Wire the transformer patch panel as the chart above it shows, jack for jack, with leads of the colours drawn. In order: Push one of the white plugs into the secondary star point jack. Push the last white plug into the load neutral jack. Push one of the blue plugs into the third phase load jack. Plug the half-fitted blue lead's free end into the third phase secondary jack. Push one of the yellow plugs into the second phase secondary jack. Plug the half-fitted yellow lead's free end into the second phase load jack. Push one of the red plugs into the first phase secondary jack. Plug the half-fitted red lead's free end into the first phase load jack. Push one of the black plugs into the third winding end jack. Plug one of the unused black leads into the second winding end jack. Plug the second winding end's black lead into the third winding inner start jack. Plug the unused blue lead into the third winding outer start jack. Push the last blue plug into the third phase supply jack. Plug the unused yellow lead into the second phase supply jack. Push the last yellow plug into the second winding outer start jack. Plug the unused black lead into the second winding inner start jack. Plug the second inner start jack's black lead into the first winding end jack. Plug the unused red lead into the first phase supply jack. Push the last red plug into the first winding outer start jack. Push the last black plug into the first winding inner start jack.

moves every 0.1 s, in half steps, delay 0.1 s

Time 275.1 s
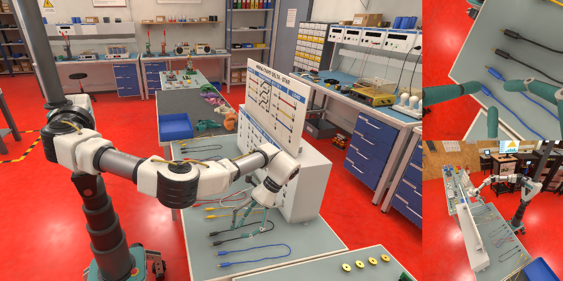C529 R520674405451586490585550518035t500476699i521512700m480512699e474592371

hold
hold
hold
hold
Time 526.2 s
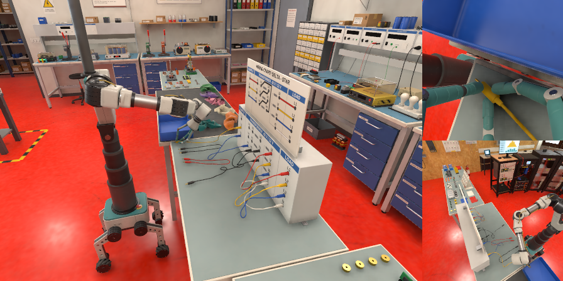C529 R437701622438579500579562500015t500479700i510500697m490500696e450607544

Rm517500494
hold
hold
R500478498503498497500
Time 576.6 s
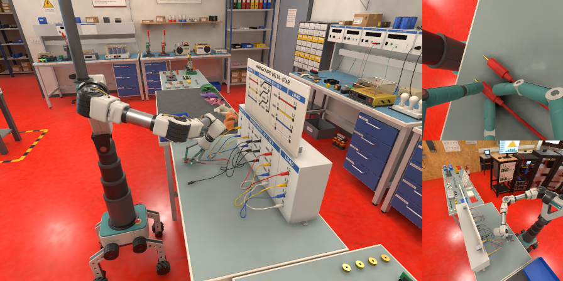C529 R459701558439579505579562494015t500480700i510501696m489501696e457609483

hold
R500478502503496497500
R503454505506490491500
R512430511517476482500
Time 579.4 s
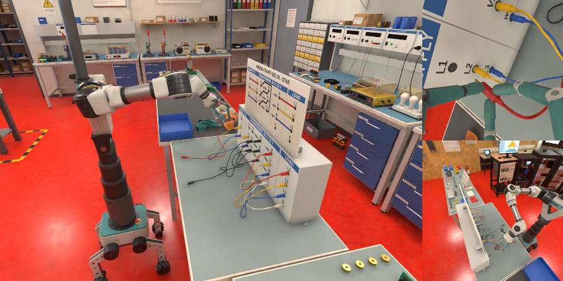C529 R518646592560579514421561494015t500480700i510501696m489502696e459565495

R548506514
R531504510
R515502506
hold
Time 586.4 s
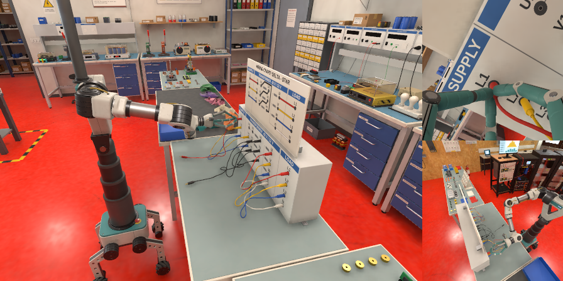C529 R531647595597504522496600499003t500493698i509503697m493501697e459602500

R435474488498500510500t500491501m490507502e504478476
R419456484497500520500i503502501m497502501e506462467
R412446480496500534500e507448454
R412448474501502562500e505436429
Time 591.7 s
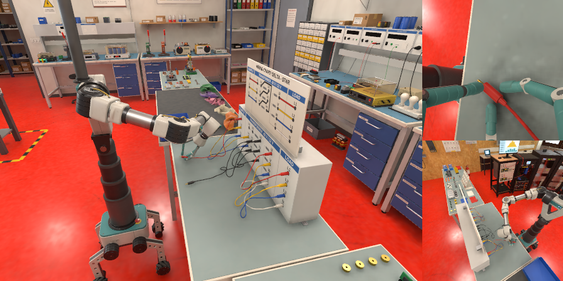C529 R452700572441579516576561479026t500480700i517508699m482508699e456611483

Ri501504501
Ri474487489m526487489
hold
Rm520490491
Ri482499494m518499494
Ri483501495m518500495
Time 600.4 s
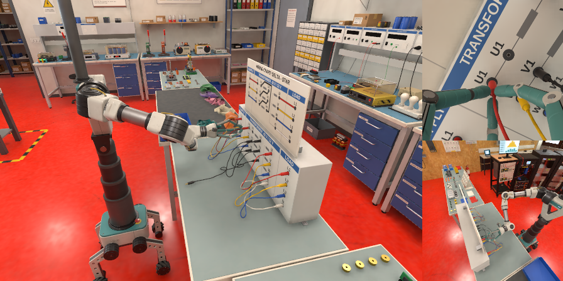C529 R536648562598504522497600499006t500491700i508505700m491505700e456602468

Rt500505500m500500499
Rt500501500i496498499m503499499
Rt500505498i490494497m508495497
Rt500509496i485491494m514492495
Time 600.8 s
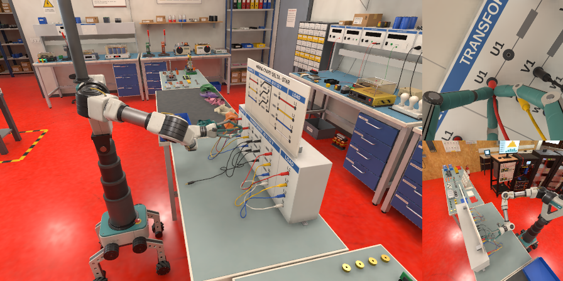C529 R536648562598504522497600499003t500494700i507504700m492505700e456602468

hold
Rt500508497i488494495m511494496
Ri488494495
R498498501
R501498502
R503494503
R509490504
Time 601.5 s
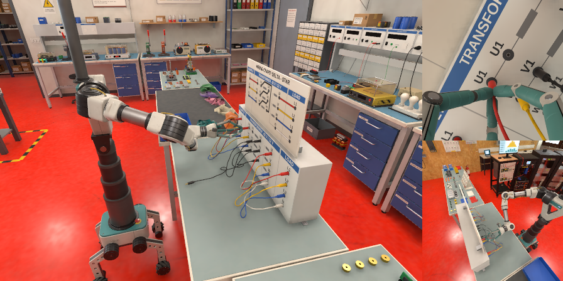C529 R536648562598504522497600499001t500495699i506503700m492504699e456602469

R516490504i487493494m513493495
R522492503t500509496i485492493m514492494
R526494502t500510496i484491493m516492494
R530496503
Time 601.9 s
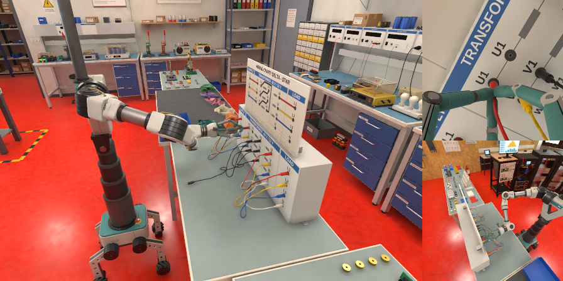C529 R537647562597504522496600499000t500498698i506502699m492503699e456601469

R532498504m514496495
R533498506
hold
hold
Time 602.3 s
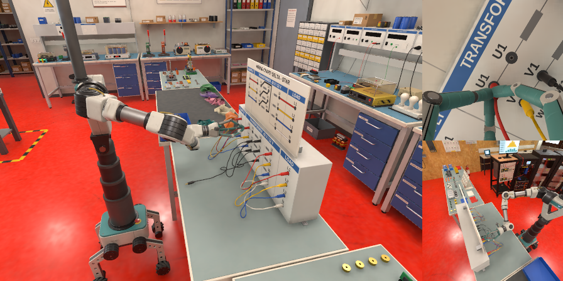C529 R538647562597504522497600499000t500496698i506501698m493499698e456601469

R526500504
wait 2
R516498502t500507497i488496497m512498497
R506498500t500497499i498502499m502504499
R492496498t500485501i510509502m490511502
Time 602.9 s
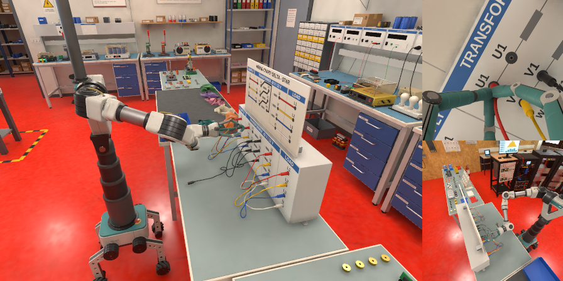C529 R539647562597504522496600499000t500495698i506501698m493499698e456601469

R475492494500500502500t500482501i515511502m487513502e496490483
R453486490499500506500t500487501i516512503m487512503e494484474
R435472486498500510500i507504501e492476465
R420458482498500518500i501501500m498501500e489464452
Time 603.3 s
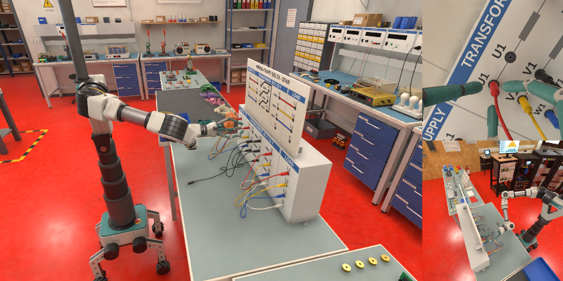C529 R535646561597506522494600499034t500477699i521512700m480512700e455600467

R412448474497502530500
R400456454502504548500
R391476434513510565500
R393506418528520579500e451456397
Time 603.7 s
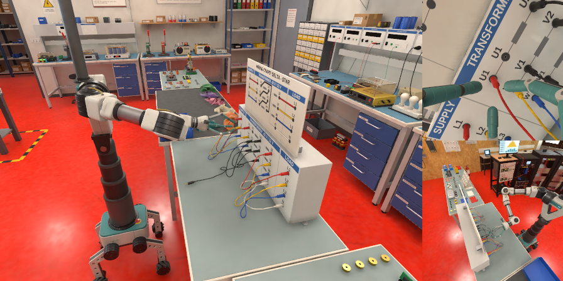C529 R521641555595524521476597499035t500477699i521512700m479512699e453594458

R402530412541534584500
R423540421550550587500
R438540435557564584500
R451536449558578581500
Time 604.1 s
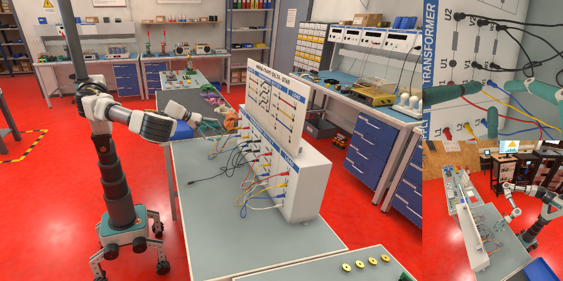C529 R505648541578561514438573528035t500477699i521512700m479512699e446588443

R460536455553586577500e489482485
R465534460546594573500e499480498
R468532461538600571500
R470532464529608567500
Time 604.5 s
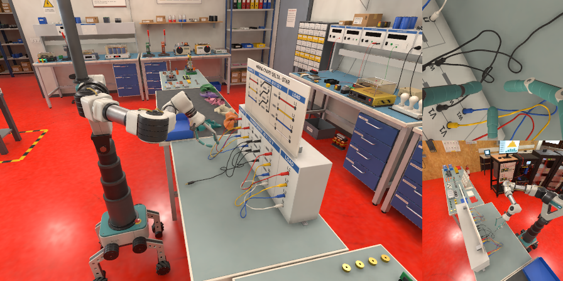C529 R497656532550586505441529576035t500477699i521512700m479512699e443585440

R473532467521612563500
R473532468510614558500e522498534
R475532469502616556500e522500534
R476532471491618551500e526502544
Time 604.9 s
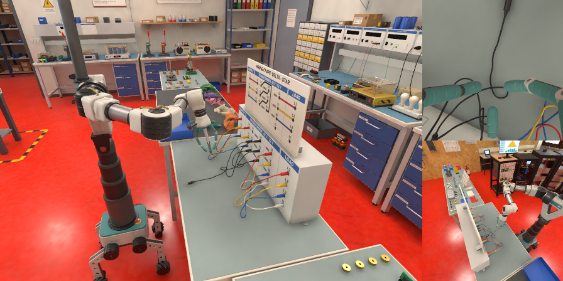C529 R491662526517598495493506600035t500477699i521512700m479512699e446585443

R477534469482618549500e529508550
R478534472470616544500e531510559
R478534472465610543500e530516561
R481530477460598535500e526516560
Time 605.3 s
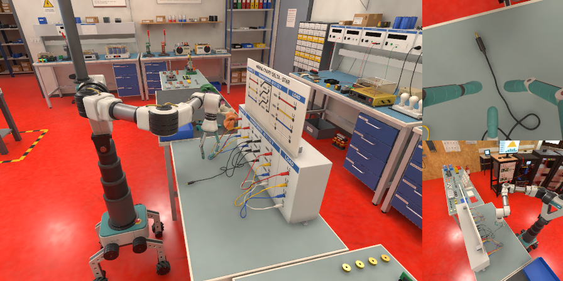C529 R485668520482597485552522582035t500477699i521512700m479512699e451585452

R483526479462582528500
R487518484466560520500
R488512489474542514500
R493506494484524508500
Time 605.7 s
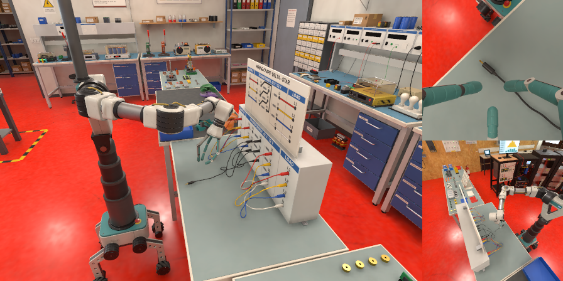C529 R482672516459589480576546545035t500477699i521512700m479512699e455587461

R494502499
hold
hold
hold
hold
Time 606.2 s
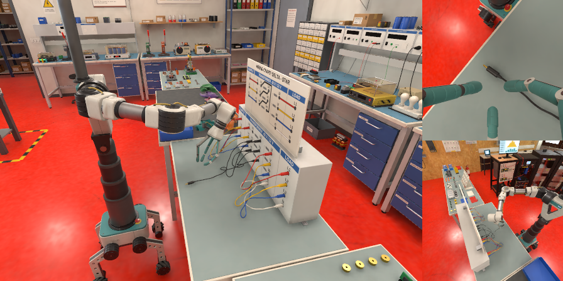C529 R481673516455586478578550537035t500477699i521512700m479512699e455588463

R485520494499500504500i499499500m501499500
R470542486496500509500t500511497i485491495m515492495
R455566481493500513500t500501500i498499500m502499500
R450576477492500515500t500507498i490494497m509495497
R450578479492500515500t500496502i506503503m495503503
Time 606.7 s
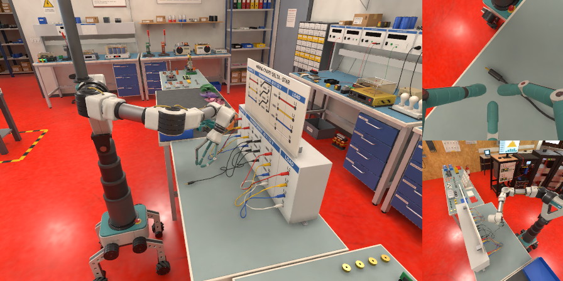C529 R477678514451584477576554536017t500483698i512507697m488507697e455592463

R453576480495500513500i505502502m496502502e497542505
R463568484e497534503
R472560489i502501500e498528501
R481550493
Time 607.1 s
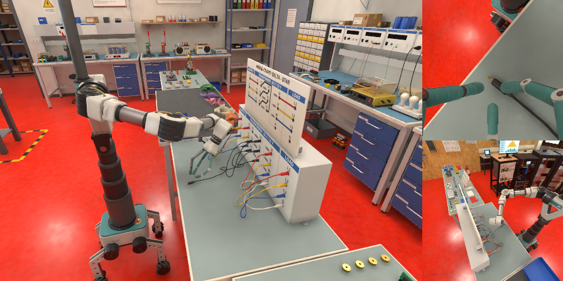C529 R470691510445579474572561534027t500479700i517509700m483510699e454598463

R486542497500500500500
R492532500
R494526500
R496516501
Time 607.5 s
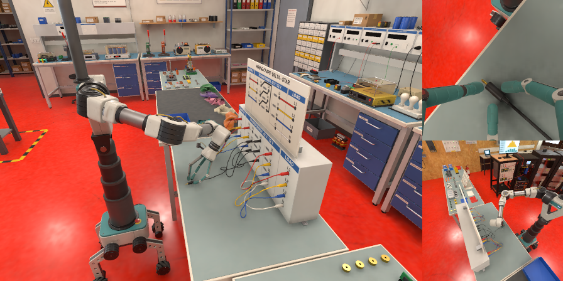C529 R467698509444579474571561534028t500479700i518510699m483510700e454602464

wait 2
Ri500503501m499503501
hold
Ri500504501m499504501
Ri474487489m526487489
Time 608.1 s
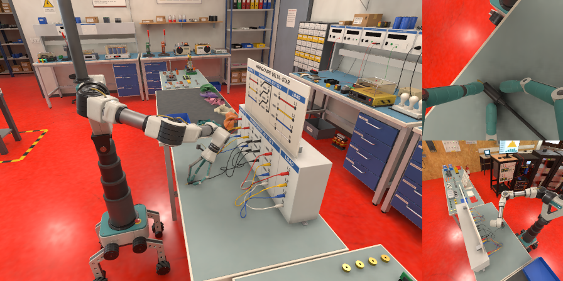C529 R467700509445579474571561534026t500479700i517508699m483508699e454603464

hold
R498500500i480490491
Ri482499494m518499494
Ri483500495
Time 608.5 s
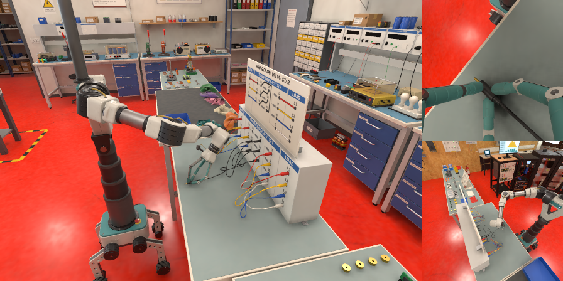C529 R467701509445579474571561534015t500479700i510499695m490499696e454603464

Rt500499500i483500494m518500494
Rt500501500
Ri482499494m517499494
hold
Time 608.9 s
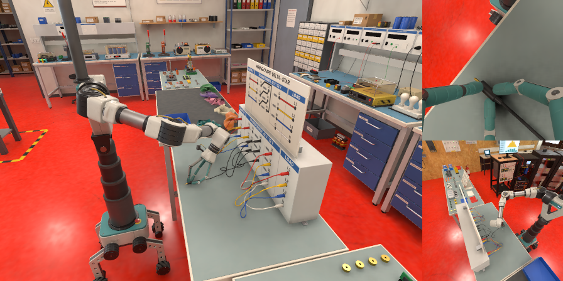C529 R467701509445579474571561534015t500479700i511501696m490501696e454603464

hold
R499476504500498498500
R503454505503496495500
R508430508511490490500
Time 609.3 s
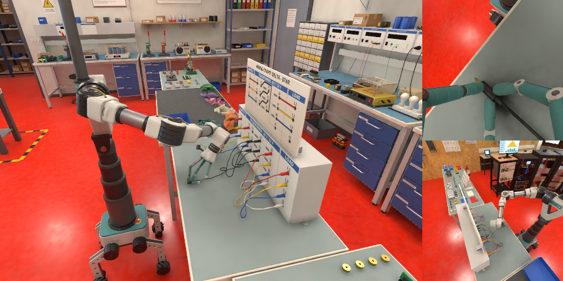C529 R467700509445579473571561534015t500479700i510501696m490501696e454603464

R515414514516484484500
R524402520524474477500e487442451
R533392527531466468500e483434444
R539382532534456461500
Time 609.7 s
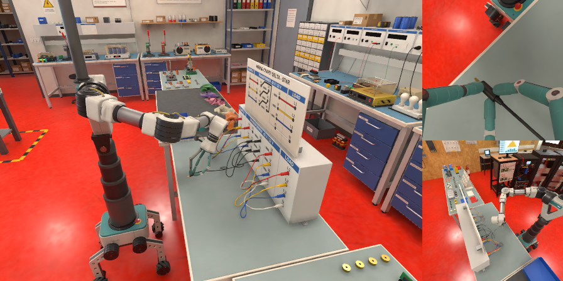C529 R471687511456587477573550547015t500479700i510502696m490501696e453596458

R545376536536446453500
R551372542536434445500
R559374546533424440500
R562382550526410438500
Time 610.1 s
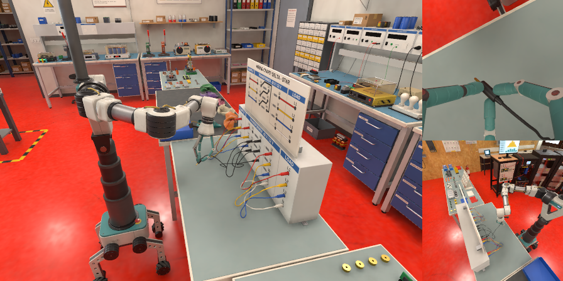C529 R481668518487598487562518576015t500479700i510502696m490501696e449586448

R564394551517400440500e473472458
R566410551504392443500
R564428549492388449500
R563444547481386454500
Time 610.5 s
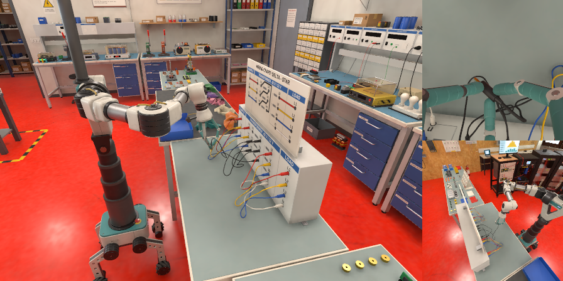C529 R495651527524597500513497599015t500479700i510502696m490501696e445581442

R559460546471384458500e501490502
R557472543462386462500e506488510
R556482541455386464500e507488512
R558490541449388467500e512490519
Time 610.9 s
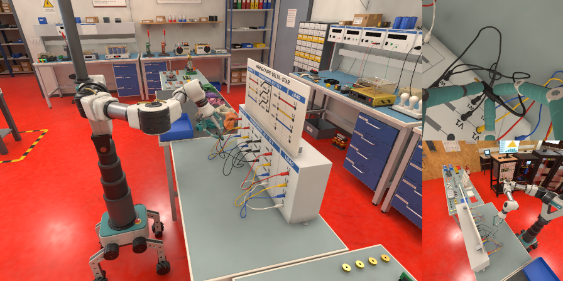C529 R507645534544590507452516586015t500479700i510502696m490501696e445579442

R560496542444390468500e515492524
R568500542444396468500e516492527
R572502543444402469500
R575506537449416473500
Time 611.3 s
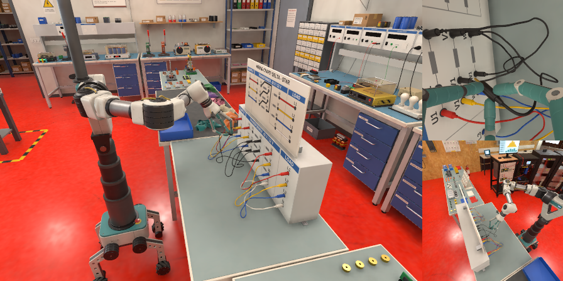C529 R518644541554584511419547535015t500479700i510502696m490501696e448577447

R576506535456432477500
R571510530469450482500
R564510524479466486500
R555512518488480491500
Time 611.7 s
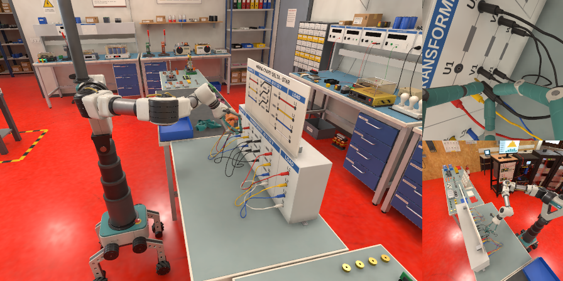C529 R531645547559580513421560491015t500479700i510502696m490501696e451576453

R546510514493490494500
R529506509497496497500
hold
hold
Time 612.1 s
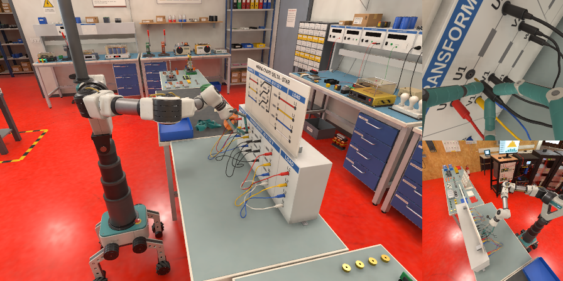C529 R538647549560579513423562483015t500479700i510502696m490501696e453577458

hold
hold
hold
hold
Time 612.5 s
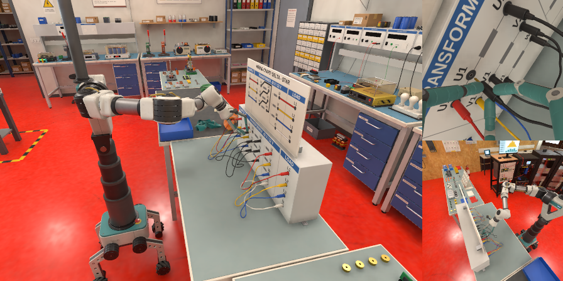C529 R539647549561578513423562483015t500479700i510502696m490501696e454577458

R500496502500498500500
R503494503
R508494502
R509496504500498500500
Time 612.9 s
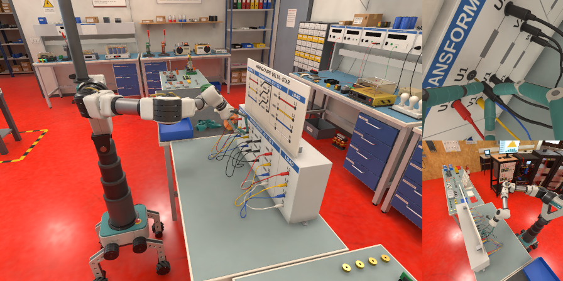C529 R539647549560578514424562483015t500479700i510502696m490501696e454577458

R509498504
R509498504
R511496505
R513494505
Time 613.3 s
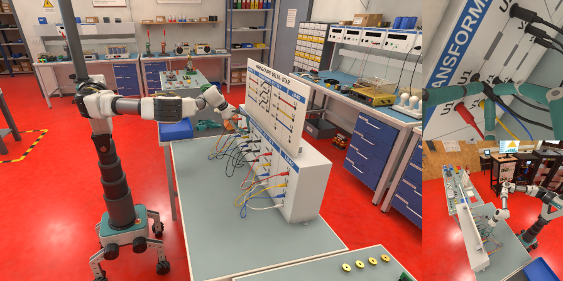C529 R541647549560579514424562482015t500479700i510502696m490501696e454577459

R515494506
R515494506
R513496505
R507498504
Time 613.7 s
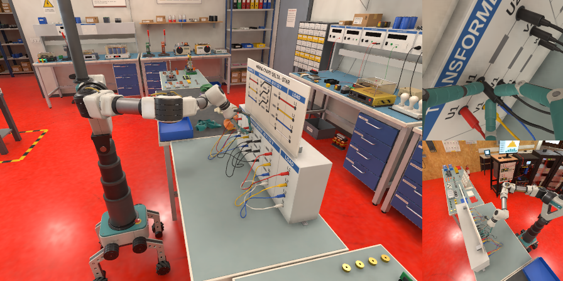C529 R544646550560579514423562482015t500480700i510503696m489503696e455577461

hold
hold
hold
R500500500502500482500t500501500i505504503m496505503
R498504500507502465500t500509497i496499500m505500500
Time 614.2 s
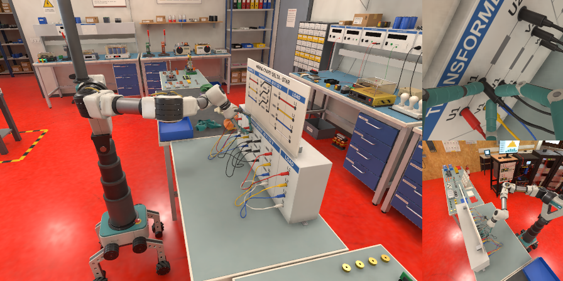C529 R544647550560579514423562482016t500480700i510505696m489504696e455577461

R494510499511502447500t500518493i483490493m518490493
R488510499516500438500t500525490i470483485m530483485e479580453
R482510500517500432500t500493503i504504502m497503502
R476514498517498430500t500485507i507508504m495508503
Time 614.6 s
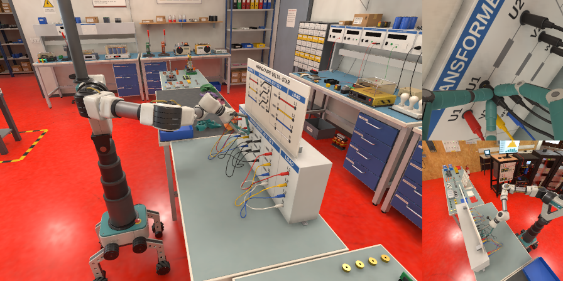C529 R545647550577562517440579486002t500497693i509502696m490501697e453585456

R467518498517500430500t500484507i507509504m494509504
R462522497517498432500t500496502m496506502
R459518498516498438500t500501499i500499500m499500500
R465516500511498447500t500503499i499498499m501498499
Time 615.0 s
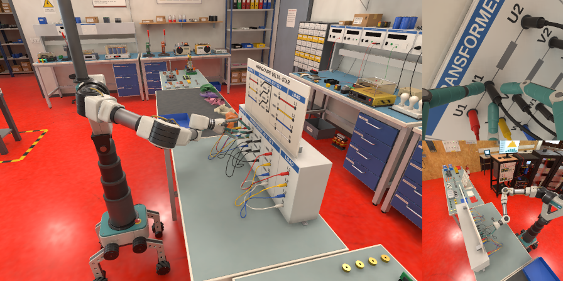C529 R543647549594528520473596494025t500481701i516511701m484510701e449601452

R475510502509498465500
R485504502
R492498500502500492500
hold
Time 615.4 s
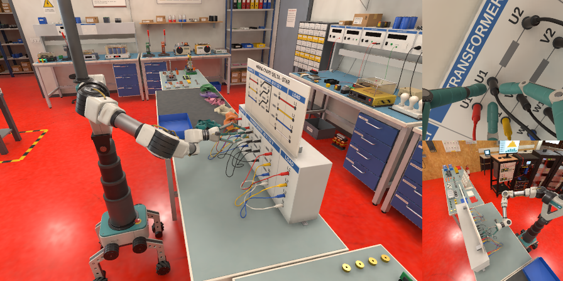C529 R539648549597504522496600499021t500484700i514509700m485509700e447610453

hold
hold
R498498501t500506500i496497500m505497500
R498500501
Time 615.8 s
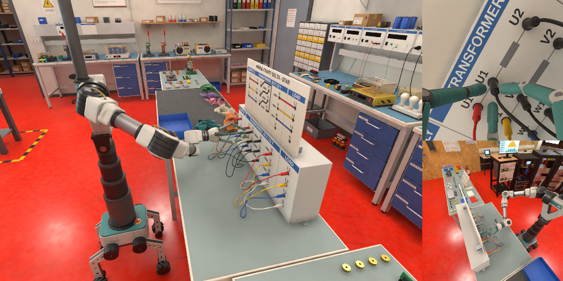C529 R539648549598503522497600499020t500484700i514509700m485509700e447611453

Rt500506500i496497500m505497500e502494499
Rt500506500i495498500m505497500
R502494500t500506500i495498500m505497500
R506490501t500505500i495497500m505497500
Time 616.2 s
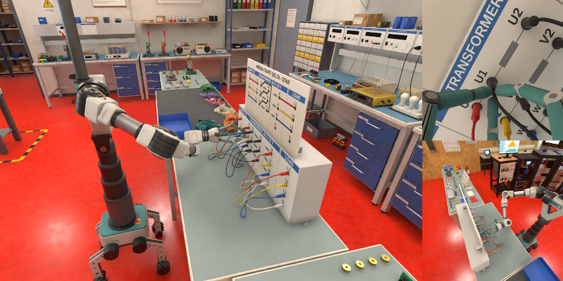C529 R539648549598503522497600499004t500493700i509505700m492505700e447610453

R512490503t500503499i496497499m504498499
R517492504t500508497i490494496m510494496
R522496503t500512495i484491493m516491493
R524496504t500512495i483491492m517491492
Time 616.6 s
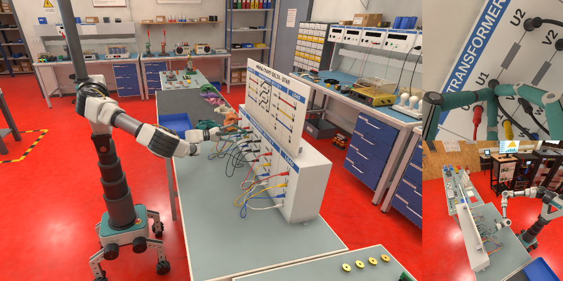C529 R540647549597503522497600499002t500497699i509504700m493504700e448610454

R528494503
R532494504
R530496503
hold
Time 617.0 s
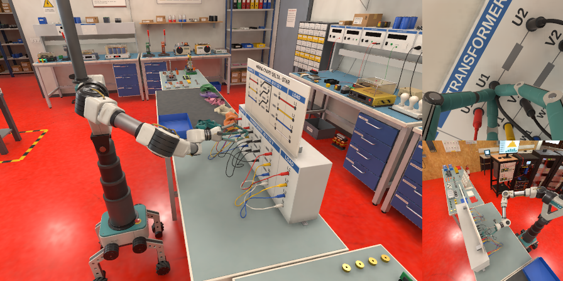C529 R542647549597503522497600499001t500498698i509505700m492504700e448610454

hold
hold
hold
R515498500t500501501i490495498m510494497
R505498497t500463509i523514507m477514507
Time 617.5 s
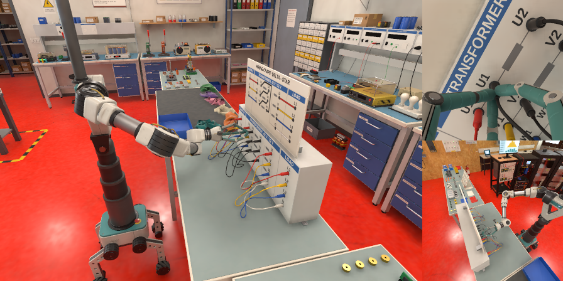C529 R542647549597504522497600499001t500498698i509505699m492504700e448610454

R491496494500502500500t500428508i561536504m438536504
R475492492500500502500t500419498i572542498m427544499
R447486491499500504500t500448492
R435476488498500508500e486480464
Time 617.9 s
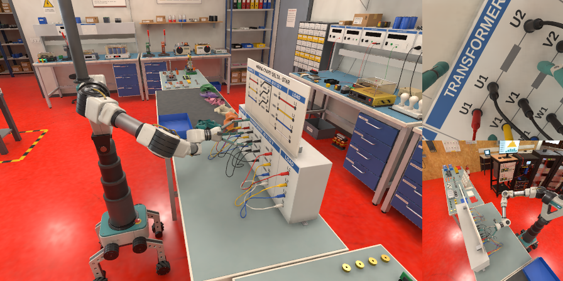C529 R541647548597504522496600499158t500415703i575543703m426543703e448609453

R427462486498502516500
R422444489500504527500
R419426496508512541500
R418414506517522554500
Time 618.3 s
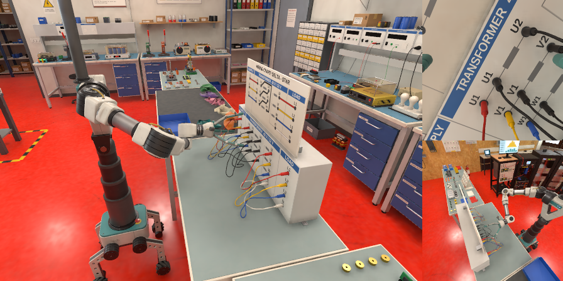C529 R530642545597514521485599499175t500404700i583548700m417548700e445605447

R421412519526536560500e531444532
R423414526530546561500m499500499
R424418531531556559500
R426420531530562555500e554448613
